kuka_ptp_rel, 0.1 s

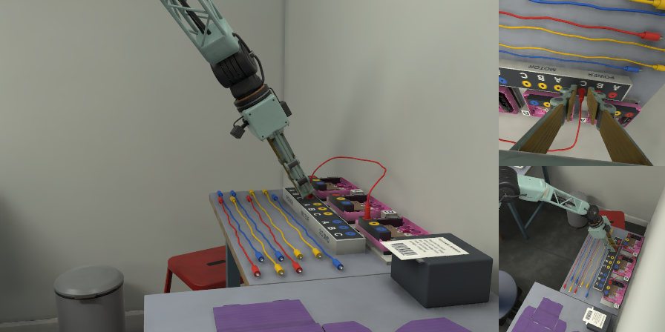R joints -37 50 84 -41 27 71, 913 536 64, 50 0 -87, 0 100 0, 25. Torso joints 36. Base. Camera 550 -659 385, 19 96 -21, 98 -19 0

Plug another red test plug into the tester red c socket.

PTP_REL {A1 -0.02, A2 -0.11, A3 0.07, A4 0.03, A5 0.03, A6 -0.02}
GRIP(23.9)
